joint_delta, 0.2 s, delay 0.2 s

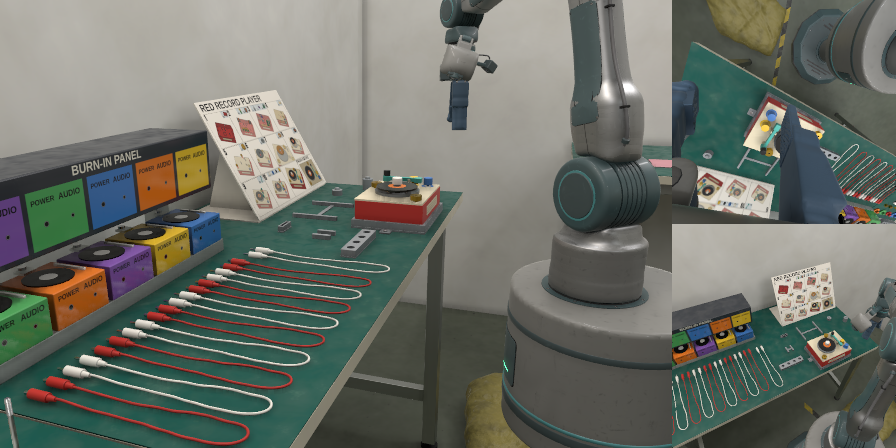R joints 53 8 102 3 77 -64, 299 -340 207, -3 12 -99, -17 98 12, 90. Torso joints 18. Base. Camera 205 1051 382, 26 -92 -29, -96 -27 -1

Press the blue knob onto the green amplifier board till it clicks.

done
